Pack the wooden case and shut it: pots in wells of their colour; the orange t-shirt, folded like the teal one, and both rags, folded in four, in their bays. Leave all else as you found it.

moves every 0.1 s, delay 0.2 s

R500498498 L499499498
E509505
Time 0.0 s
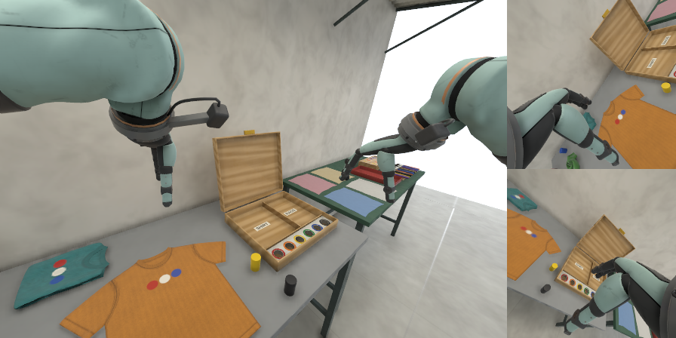C521 R560540335500600500456500590081t513490603i518589604m503590605e621542287 L468538320500600500544500410081t513510603i518411604m503410605e421509252 E475514

E533517
E566534
E598551
E621564
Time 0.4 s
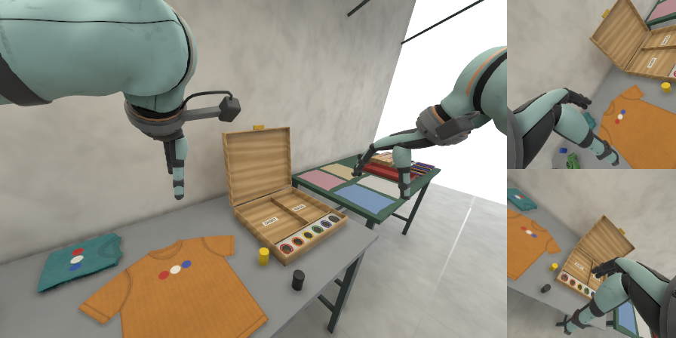C524 R569539331500600500463500593081t513490603i518589604m503590605e625541277 L475537322500600500537500407081t513510603i518411604m503410605e423508258 E479516

E632569
E627566
L499498499 E608556
E576540
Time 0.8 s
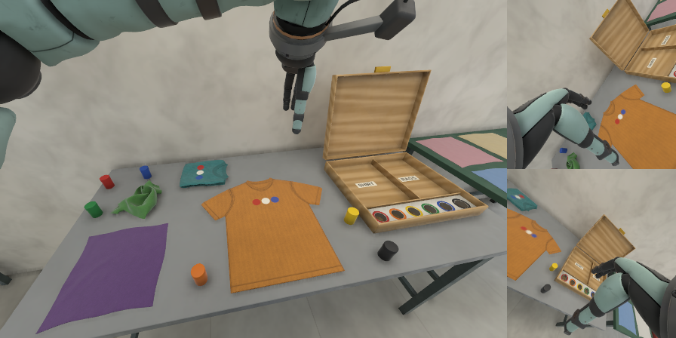C540 R612532287500600500513500599081t513490603i518589604m503590605e635535213 L526531326500600500486500401081t513510603i518411604m503410605e449502295 E509532

hold
hold
hold
hold
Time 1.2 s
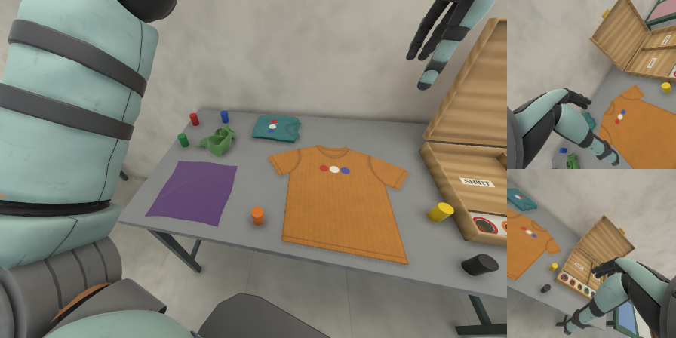C548 R626529251500600500544500590081t513490603i518589604m503590605e624532174 L557527315500600500456500410081t513510603i518411604m503410605e474499310 E527542

hold
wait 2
R498500500 L498501499
R499507501e502509503 L499507500e500502498
R499515501e504520506 L499515502e499507498
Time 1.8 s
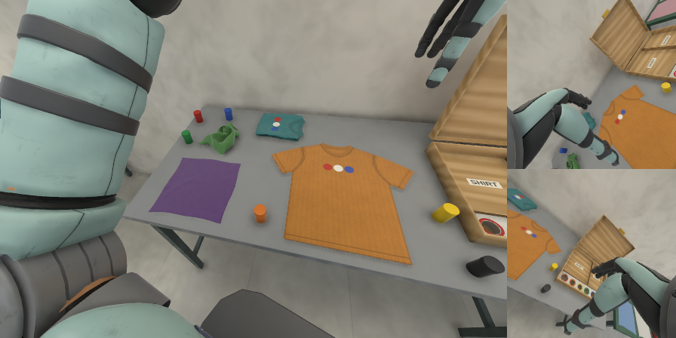C549 R626529250500600500545500589081t513490603i518589604m503590605e623531172 L558527315500600500455500411081t513510603i518411604m503410605e475499311 E528542

R500521501499500500500e505527508 L500522502499500500500e500514500
R500525502e506530508 L500525502e500516502
R499524501e506530507 L499524501e500516502
R498520499e505527507 L498520499e501516502
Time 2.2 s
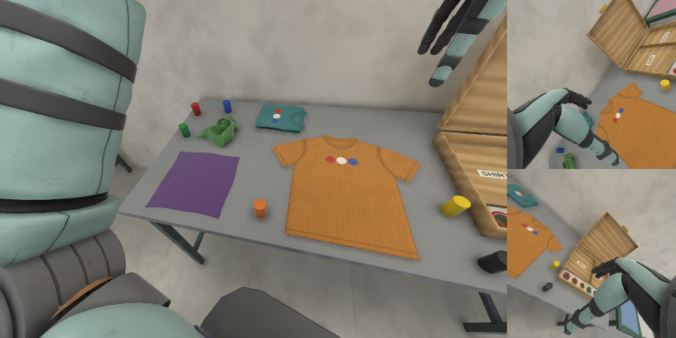C550 R625530248500600499545500589081t513490603i518589604m503590605e624533172 L557528313500600499455499411081t513510603i518411604m503410605e473495308 E528542

R497517498e504525507 L497517498e502517502
R497517498e504525508 L497516498e502517502
R498517499e504525508 L498517498e502517502
R498515499e504524507 L498516498e501516500
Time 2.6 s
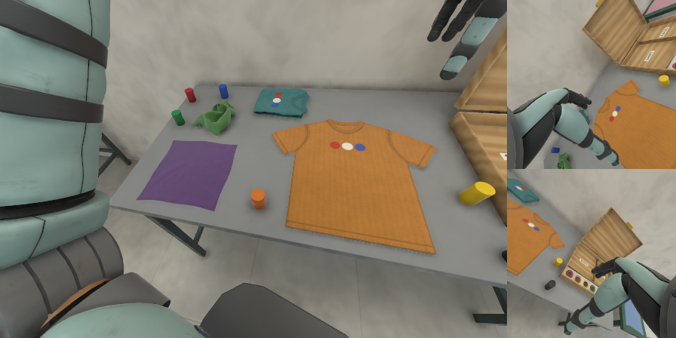C553 R621528242500600499545501590081t513490603i518589604m503590605e623533169 L553527306500600499455499411081t513510603i518411604m503410605e469489302 E528542

R497511497e503521508 L497510498e501515498
R497503496501500500500e502512505 L497502497501500500500e500507496
R497497497 L497496497
L497496497
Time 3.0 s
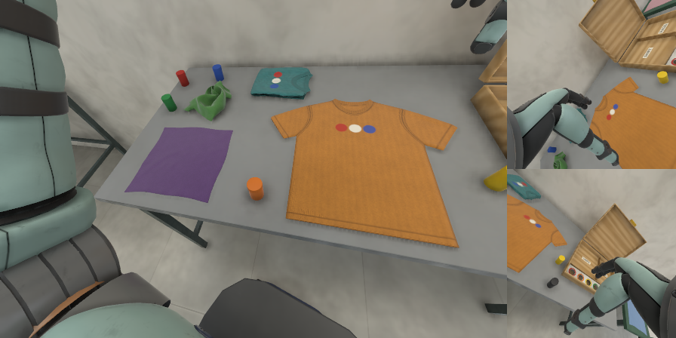C556 R618523236500600500544500590081t513490603i518589604m503590605e622531166 L549521300500600499456499410081t513510603i518411604m503410605e465484295 E528542

hold
hold
hold
B500503501
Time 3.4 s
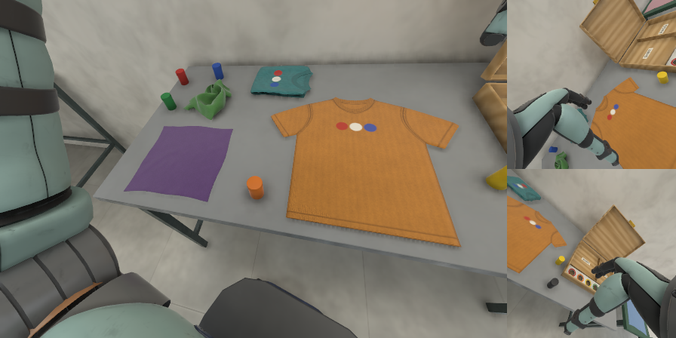C555 R618522236500600501544499590081t513490603i518589604m503590605e622532167 L549520299500600500456500410081t513510603i518411604m503410605e465484295 E528542

B501509503
B501518506
B501527508
L494499502 B501534511
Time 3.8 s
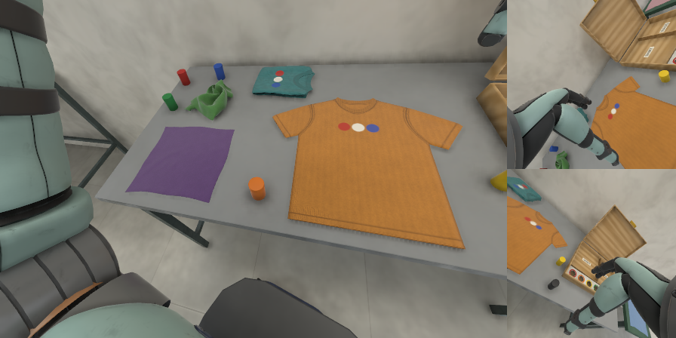C555 R618523236500600501544500590081t513490603i518589604m503590605e621532167 L549520300499600500456500410081t513510603i518411604m503410605e465484295 E528542

B501541513
B501548515
B502554517
B502559519
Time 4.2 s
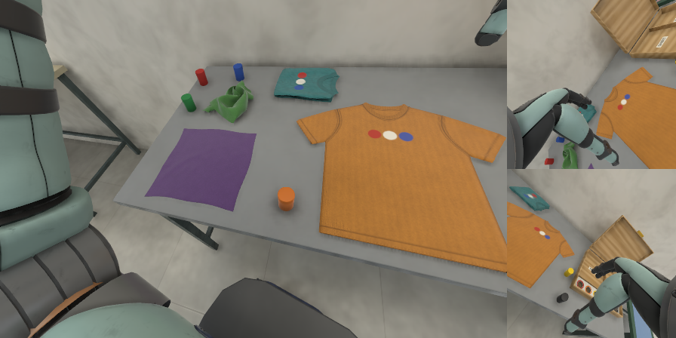C555 R617522236500600500544500590081t513490603i518589604m503590605e623532165 L549520300500600500456500410081t513510603i518411604m503410605e467484294 E528542

B502563521
B502566522
B502568522
B501569522
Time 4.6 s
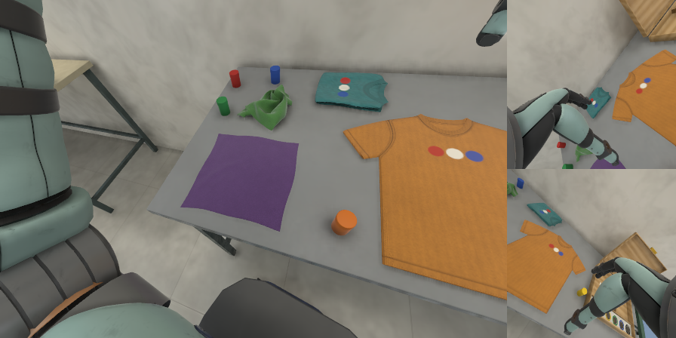C555 R618522236500600500544500590081t513490603i518589604m503590605e624532164 L549520300500600500456500410081t513510603i518411604m503410605e469484293 E528542

B501569522
B502567521
B502565521
B502561520
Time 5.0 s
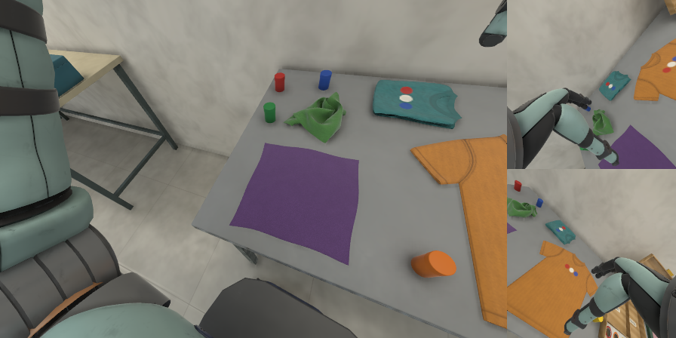C555 R618522236500600500544500590081t513490603i518589604m503590605e625532163 L549520299500600500456500410081t513510603i518411604m503410605e469484293 E528542

B502557518
B502552516
B501546515
B501538513
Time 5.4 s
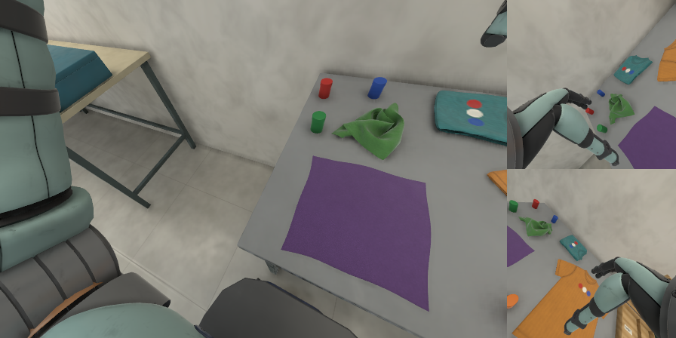C556 R618522236500600500544500590081t513490603i518589604m503590605e625532164 L549520299500600500456500410081t513510603i518411604m503410605e469484293 E528542

B501531510
B501523507
B500515505
B500507502
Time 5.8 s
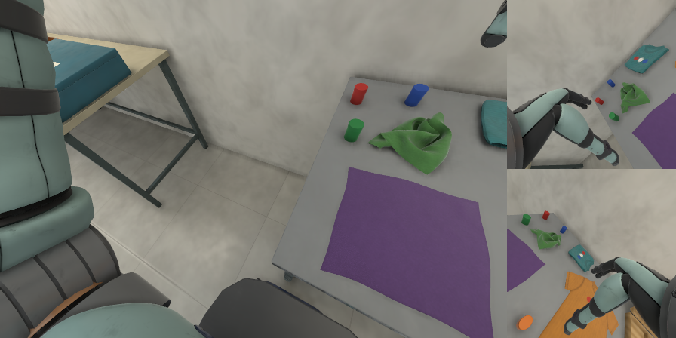C556 R618522236500600500544500590081t513490603i518589604m503590605e624532165 L549520299500600500456500410081t513510603i518411604m503410605e468484293 E528542

hold
hold
hold
hold
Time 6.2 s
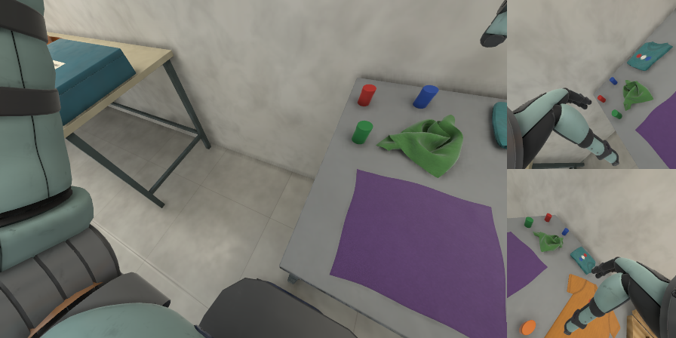C555 R618522236500600500544500590081t513490603i518589604m503590605e622532166 L549520299500600500456500410081t513510603i518411604m503410605e466484295 E528542

hold
hold
hold
hold
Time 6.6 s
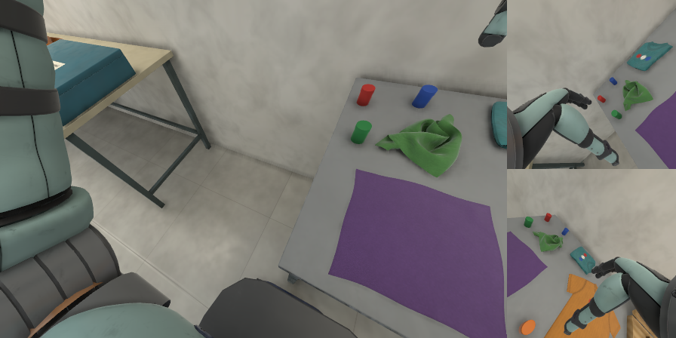C555 R618522236500600500544500590081t513490603i518589604m503590605e622532166 L549520299500600500456500410081t513510603i518411604m503410605e465484295 E528542

E495499
E474493
E444486
E417479
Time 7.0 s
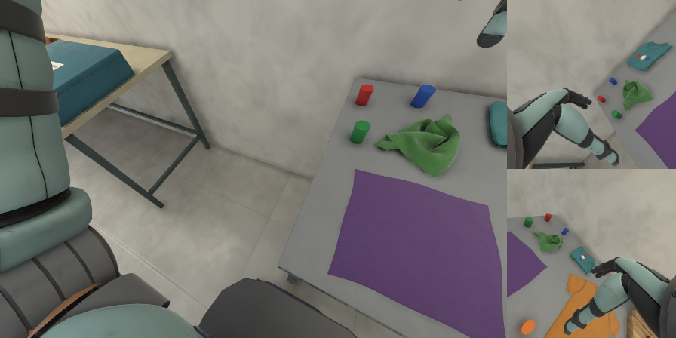C555 R618522237500600500543500590081t513490603i518589604m503590605e622532168 L548520300500600500457500410081t513510603i518411604m503410605e464484294 E527542

E407477
E418479
E447487
hold
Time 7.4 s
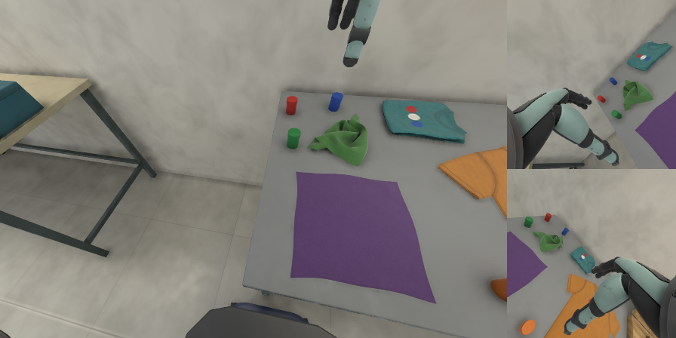C553 R609523272500600500511500599081t513490603i518589604m503590605e635533208 L523521309500600500488500401081t513510603i518411604m503410605e445484277 E508537

hold
hold
hold
hold
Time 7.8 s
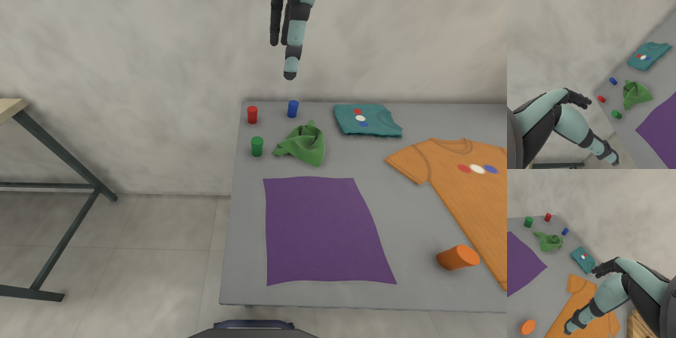C551 R602524285500600500498500600081t513490603i518589604m503590605e637533225 L512522310500600500501500400081t513510603i518411604m503410605e439485268 E500535

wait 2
Re500502504
Re500504508
Re500505510
Re500506511
Re500506512
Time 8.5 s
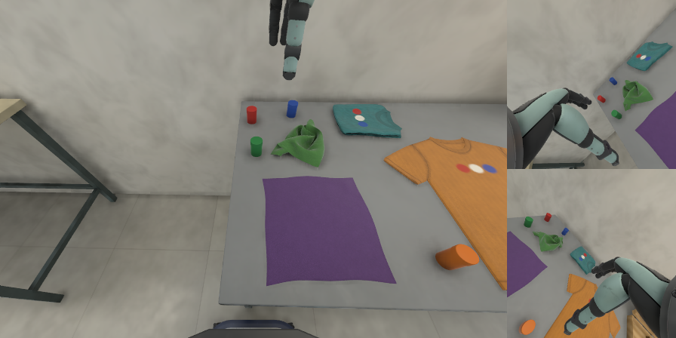C551 R602523285500600500498500600081t513490603i518589604m503590605e637534227 L512522310500600500501500400081t513510603i518411604m503410605e439485268 E500535

Re500506511
R497499501t500505501i500495501m500495500 L498499500t500495501i500505501m500505500
R494501506 L497502504500501500500
R490503514501499500500t500504501i500495501m500495500 L496504510501502500500i500505501m500505500
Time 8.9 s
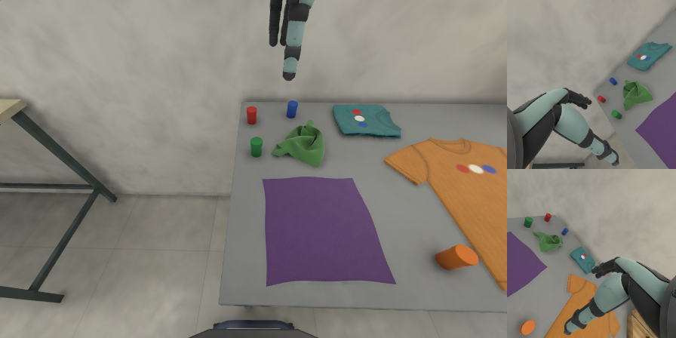C551 R602524285500600500498500600081t513490603i518589604m503590605e637537231 L512522311500600500501500400081t513510603i518411604m503410605e439485268 E500535

R485507525t500505500i500495500m500495500e498498512 L495508517501503499500t500495500i500505500m500505500
R481510531502498500500m500495500 L494511522501503499500t500498500i500501500m500501500
R478511534502498500500t500508501i500496501m500498500 L493512524502503500500t500491501i500505501m500503500
R481509529502498500500t500501500i500499500m500498500 L495509519502503500500t500498500i500501500
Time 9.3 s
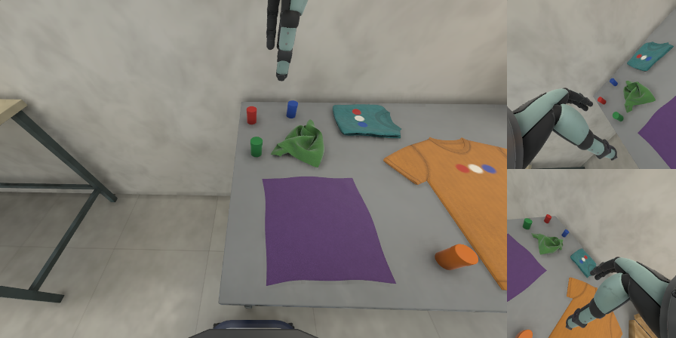C551 R598526292500600501498499600076t513495604i518583606m503584605e636535235 L510524316500600501498501400075t513505604i518417606m503416605e437488272 E500535

R486505520 L496506513501503499500t500491501i500505501m500503500
R491503514 L497504509t500483500i500511500m500506500
R493503512502499501500t500499500e497491501 L497503507501501500500t500502499i500499499m500501500
R492503512i500501500e500508519 L497503508501502500500t500507499i500496499
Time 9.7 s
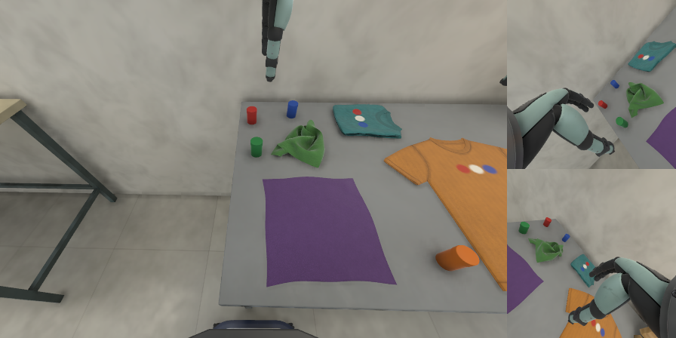C551 R590531305500600502495498600068t513499605i518579606m503581605e634527234 L509529324500600502494502400067t513499605i518421606m504419605e436493276 E500535

R489505519e499517534 L497506513501502500500
R483508528501498500500e495522546 L495509519501503499500
R478510534502498500500e490525551 L493511523501504499500
R477510535502498500500 L492511524502504500500
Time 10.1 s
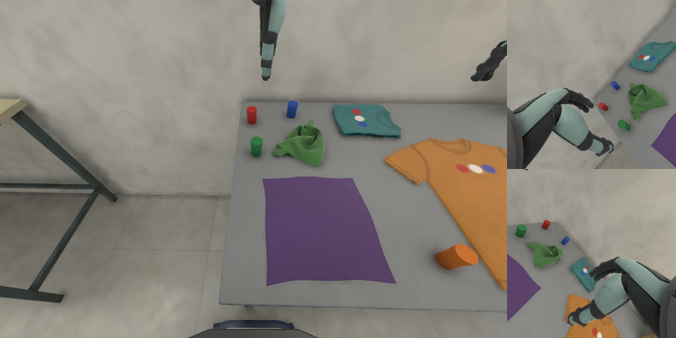C551 R586533312499600503494497600069t513498605i518580606m503580605e632527241 L508531329500600503491503400066t513499605i518421605m504420605e435496279 E500535

R478510534502498500500 L493512522502503500500
R479510533 L494511522502503499500
R479511533502499500500 L494511523502504499500
R479511534503498500500 L494512523502504499500
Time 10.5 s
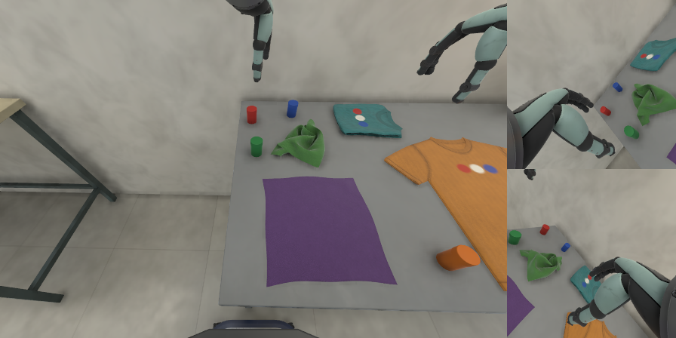C551 R577538327499600505491495599069t513498605i518580606m503580605e627535260 L505537340501600505486505401068t513501604i518420605m504420605e433503283 E500535

R479512535503498500500 L494512524502504500500
R479511535502498500500 L494512524502504500500
R480511535502498500500 L494511523502504499500
R480511534 L493511523502504499500
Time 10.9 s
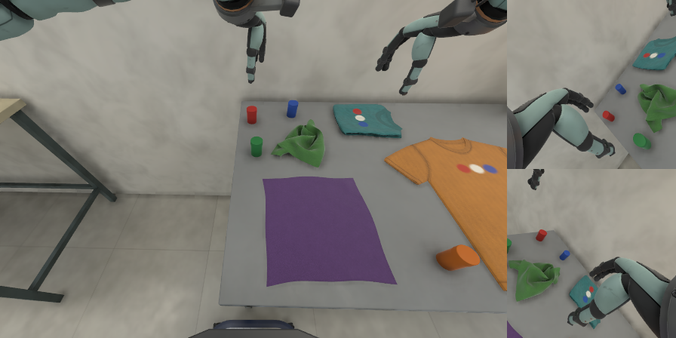C551 R569543341499600507489493599069t513498605i518580606m503580605e617541274 L503542350502600507481507402068t513501604i518420605m504420605e433510287 E500535

R480511534503499501500 L493511523502503499500
R480511535503498501500 L494511523502503500500
R481512535502498500500 L494512523502504500500
R481512535502498500500 L494512523502504499500
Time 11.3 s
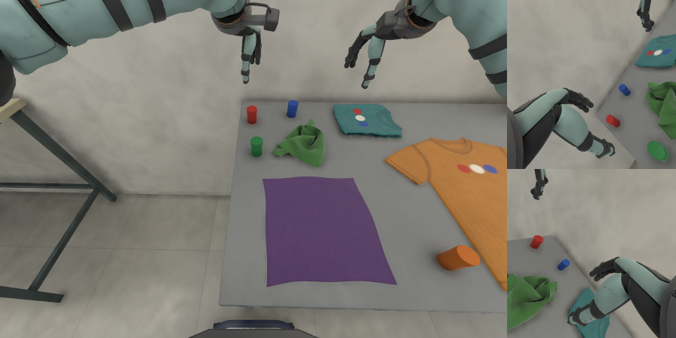C551 R558549359499600509486491599069t513498605i518580606m503580605e605545285 L500549362503600509474509404069t513501604i518420605m504420605e434518290 E500535

R480512535 L494512523502504499500
R480511534503499501500 L494511523502504500500
R481511533503498501500 L494511522502503500500
R483511533 L495510522502503499500
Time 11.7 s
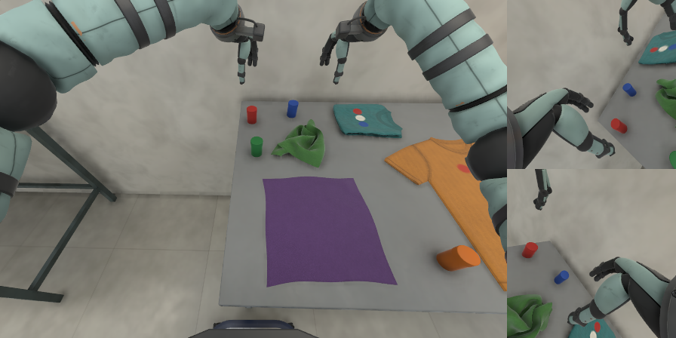C551 R549555375498599510483490598069t513498605i518580606m503580605e590547293 L498555373504599511468511406069t513501604i518420605m504420605e437525293 E500535

R485509528503499500500 L495509518502503499500
R490507519 L496506512501502500500
R496504510 L498502505501501500500
hold
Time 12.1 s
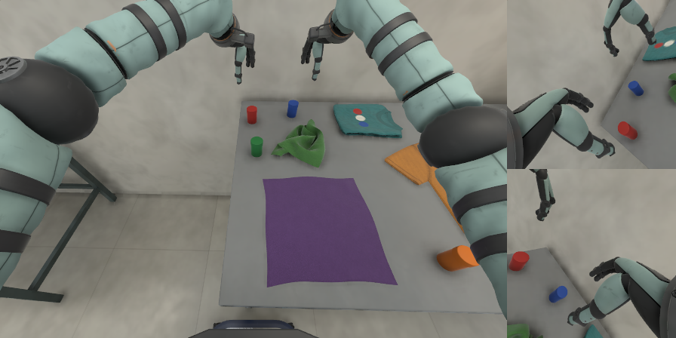C551 R540559389498599512480487597069t513498605i518580606m503580605e573544297 L496560383505599512464513408069t513501604i518420605m504420605e444531295 E500535

R501499498 L500499497
hold
hold
hold
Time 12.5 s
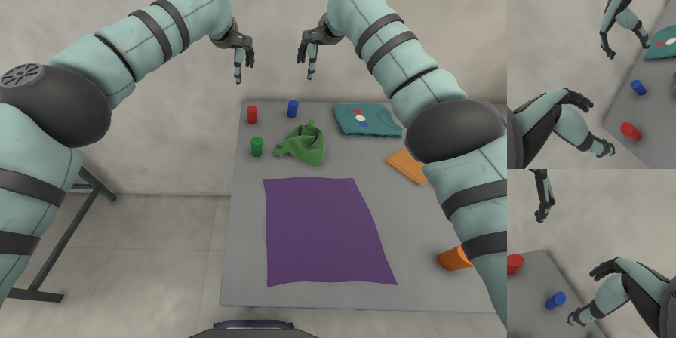C551 R539561393498599514480486597069t513498605i518580606m503580605e569542298 L495561386505599513463514408069t513501604i518420605m504420605e447532295 E500535

hold
R500497496 L499497496
R500497495 L498496495
hold
hold
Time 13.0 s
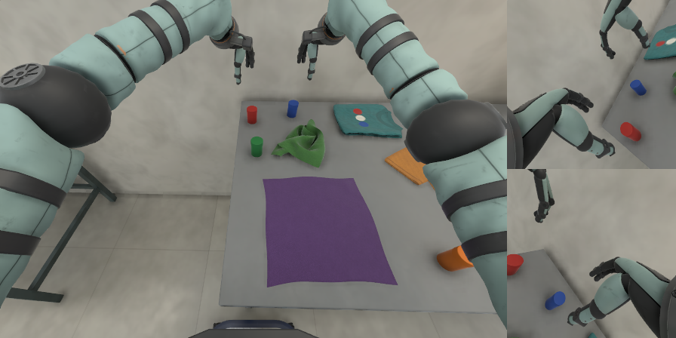C551 R539560393498599514480486597069t513498605i518580606m503580605e569543298 L495561385505599513463514408069t513501604i518420605m504420605e446532295 E500535

L500499497
hold
R499501497 L499501497
R499509498e495514504 L499509498499500500500e503517505
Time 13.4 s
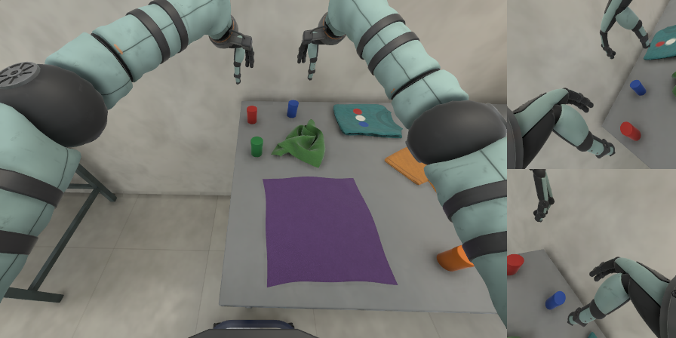C551 R539560392498599514480486597069t513498605i518580606m503580605e570543298 L495560385505599513463514408069t513501604i518420605m504420605e446532295 E500535

R500519499499500500500e496529508 L499519500e500534510
R500527501e499539511 L500527501e495543513
R500528501499500500500e502541511 L500528501e493544513
R500522499e502538510 L499522499500500500500e494540512
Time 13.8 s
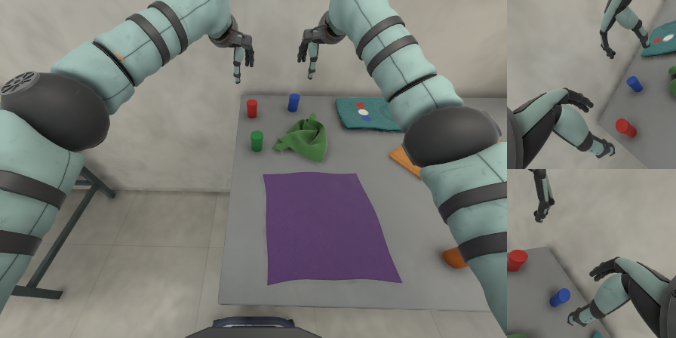C552 R539562390497599513480487597069t513498605i518580606m503580605e570544297 L495562382505599512463513408069t513501604i518420605m504420605e445533295 E500535

R500516496e502536510 L499516496e495536511
R500513495501500500500e502533510 L500514495e496534511
R500512496e500531510 L500512496e498534511
R499506497501500500500e498527511 L500506497501500500500e500531511
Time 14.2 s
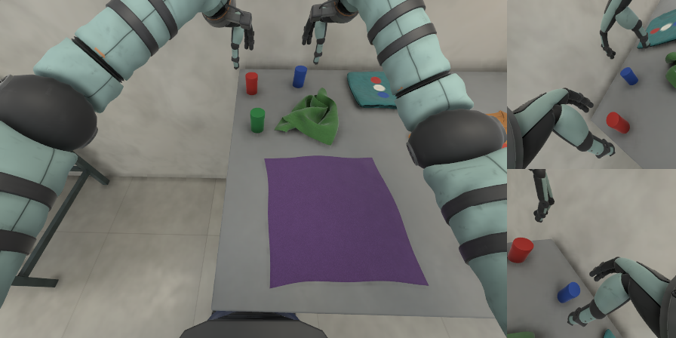C556 R539559382497599512480488597069t513498605i518580606m503580605e572550293 L495559375505599511463513408069t513501604i518420605m504420605e440539292 E500535

R499497496e496516508 L499498496e502520508
R500493496 L499494496e504507503
L500494496
hold
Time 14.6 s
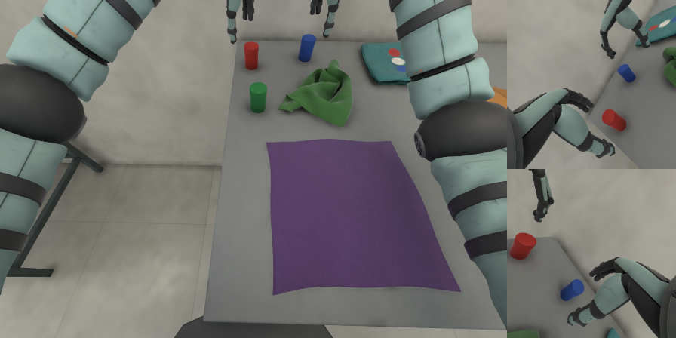C560 R539550374497599513480487597069t513498605i518580606m503580605e573549290 L495550367505599512463513408069t513501604i518420605m504420605e438538289 E500535

hold
R499505504 L501505504
R498507508 L503507507
R498509511499500499500 L506508508499500501500
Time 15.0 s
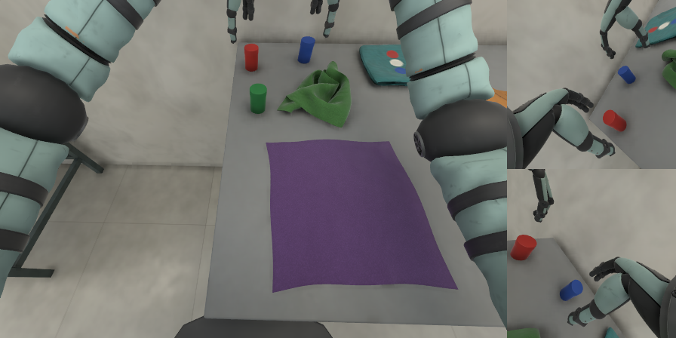C560 R539549375497599513480486597069t513498605i518580606m503580605e572549290 L495549368505599513463514408069t513501604i518420605m504420605e439538290 E500535

R498510514498500499500 L507510510498500501500
R498512516498500500500 L508512512498500501500
R498514516498500500500 L508513512498500501500
R499514512 L506514509
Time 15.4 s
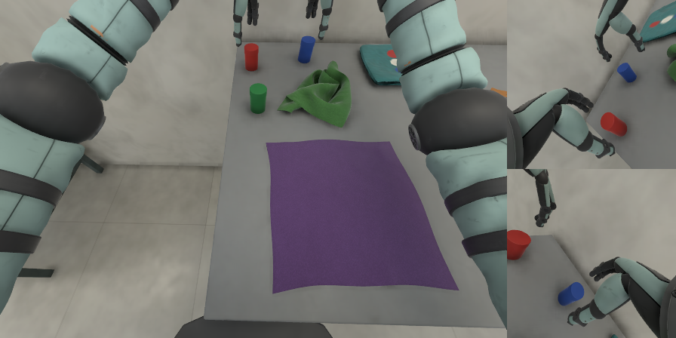C560 R538554381498599511480489597069t513498605i518580606m503580605e568545291 L498554372504599510462511408069t513501604i518420605m504420605e445538290 E500535

R498514507499500500500 L503514505500500501500
R499514503 L502513501
R499513499 L501513499
R500513497 L500513498
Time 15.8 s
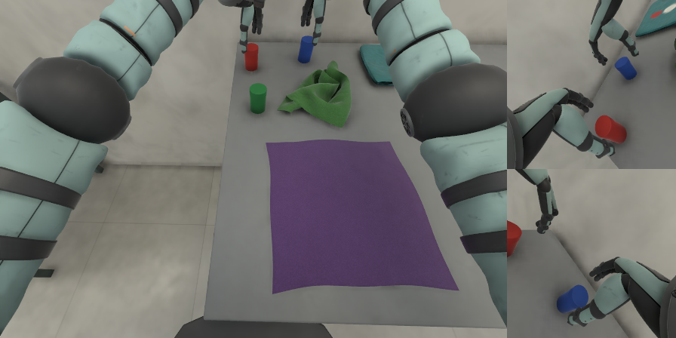C560 R538560387498600508480492598069t513498605i518580606m503580605e561538291 L500560377503600508462508408069t513501604i518420605m504420605e454536289 E500535

R500512496 L499512497
R500509496 L499509497
R500506495 L499506497
R500503495 L499503496
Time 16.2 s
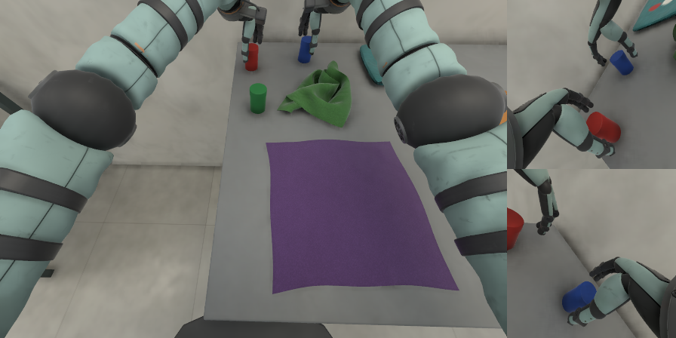C560 R538566387498600508480492598069t513498605i518580606m503580605e561541291 L501566377503600508462509408069t513501604i518420605m504420605e454540289 E500535

hold
hold
hold
hold
hold
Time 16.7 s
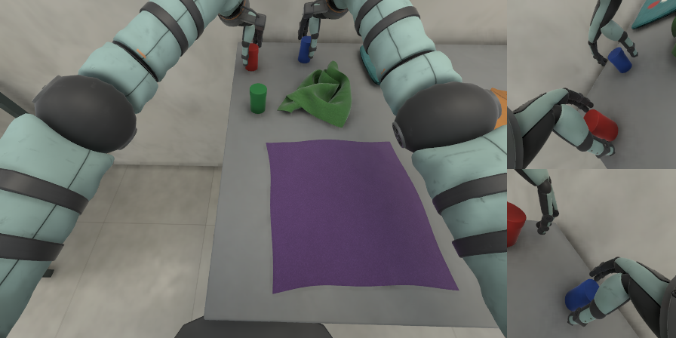C560 R538568387498600508480491598069t513498605i518580606m503580605e562543291 L501568377503600508462509408069t513501604i518420605m504420605e454541289 E500535

R500498495
hold
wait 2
R500496496t500504500i500496500m500495500 L499496497t500494500i500505500m500505500
R500494496 L499493497
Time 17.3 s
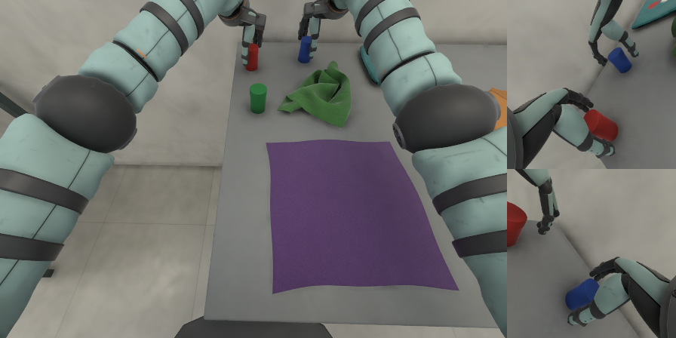C560 R538568387498600508480491598069t513498605i518580606m503580605e562544291 L501568377503600508462509408069t513501604i518420605m504420605e454541289 E500535

Ri500496500m500495500 Li500505500m500505500
Rt500503500i500496500m500495500 Lt500495500i500505500m500505500
Rt500503500i500496500m500495500 Lt500495500i500505500m500505500
Rt500504500i500496500m500495500 Lt500495500i500505500m500505500
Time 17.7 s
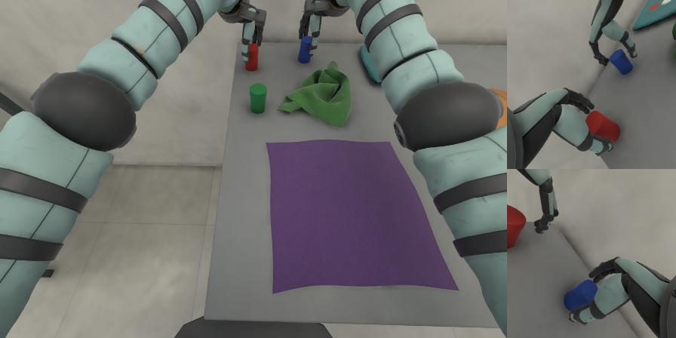C560 R538567387498600508480491598061t513502605i518576606m504575605e562543291 L501567377503600508462509408058t513496604i518425605m504425605e454540289 E500535

Ri500496500m500495500 Lt500495500i500505500m500505500
Rt500503500i500496500m500495500 Lt500495500i500505500m500505500
Rt500503500i500496500m500495500 Lt500495500i500505500m500505500
Rt500503500i500495500m500495500 Lt500496500i500505500m500505500
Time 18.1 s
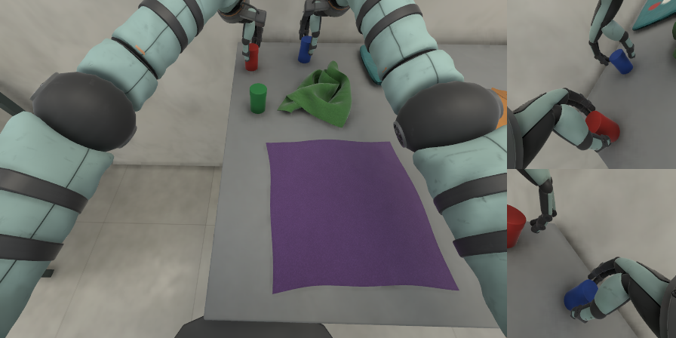C560 R538567387498600508480492598052t513506605i518571606m504569605e562543291 L501567377503600508462509408047t513490604i518431605m504431605e454540289 E500535

Rt500504500i500496500m500495500 Lt500496500i500505500m500505500
Rt500504500i500495500m500495500 Lt500496500i500505500m500505500
Rt500504500i500495500m500495500 Lt500496500i500505500m500505500
Rt500504500i500494500m500495500 Lt500499500i500505500m500505500
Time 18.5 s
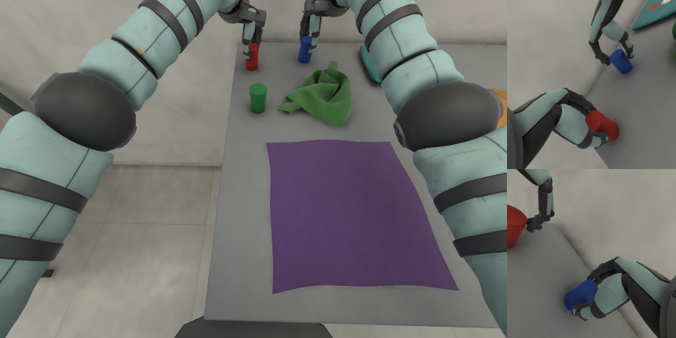C560 R538567387498600508480492598044t513509605i518567606m504564605e562543291 L501567377503600508462509408037t513486604i518436605m504436605e454540289 E500535

Rt500504500i500494500m500495500 Li500501500m500501500
Rt500505500i500494500m500495500 Lt500493499i500504499m500501499
Rt499500500i500494500m500500499 Lt501485497i500507498m500502499
Rt500502499i500498499m500499499 Lt501482496i500510497m500504498
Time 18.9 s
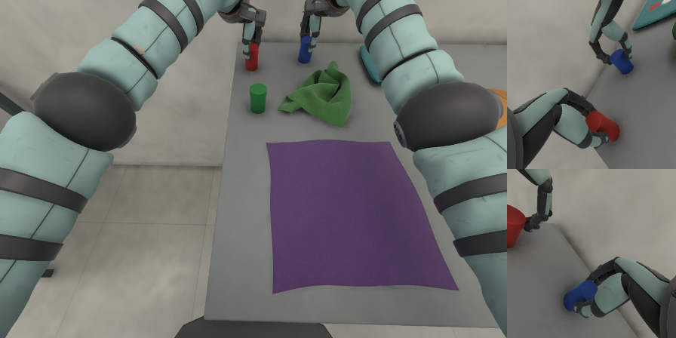C560 R538567387498600508480491598034t513513605i518560606m504558606e562543291 L501567377503600508462509408034t513486605i518440606m504440606e454540289 E500535

Rt500509499i500496499m500497499 Lm500505499
Rt501517497i500493498m500495499 Lt501484496i499511497m500506498
Ri500492498m500495499 Lt502481496i499513497m500507498
Rt501516497i500490497m500494498 Lt502479495i499514497m500508498
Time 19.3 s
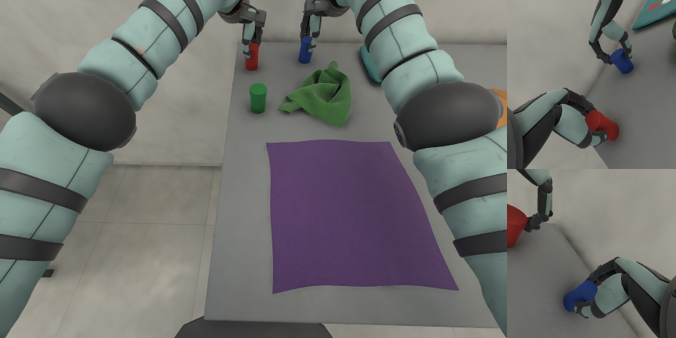C560 R538567387498600508480492598032t513513605i518558605m504558605e562543291 L501567377503600508462509408030t513483604i518440605m504440605e454540289 E500535

Ri499490497
Li499515496
Lt502479494
R500496496 L499496497
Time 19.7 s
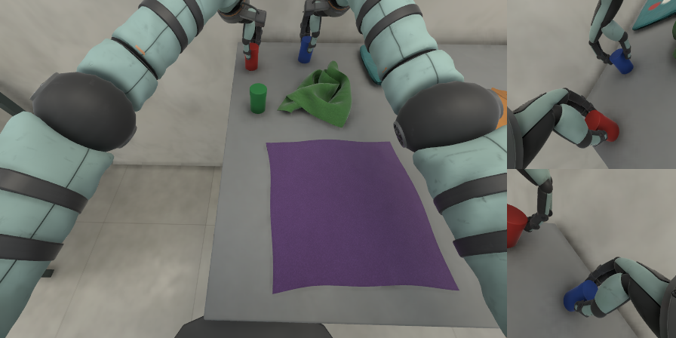C560 R538567387498600508480492598031t513514604i518557605m503557605e562543291 L501567377503600508462509408030t513483604i518440605m503441605e454540289 E500535

R500493496 L499493497
R499489496 L499489496
R499486495 L499486496
R500483495 L499483497
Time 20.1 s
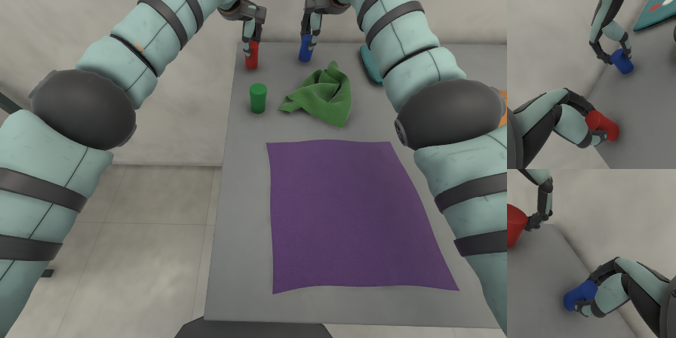C560 R538566387498600508480492598031t513514604i517557605m503557605e562543291 L501565377503600508462509408030t513483604i517440605m503441605e454539289 E500535

R500483496t501518496i500489497m500493498 L499483497
R500483496t501520496i500488497 L499483496
R500484495t501522495i500487496m501492497 L499484496
R500484495 L499484496
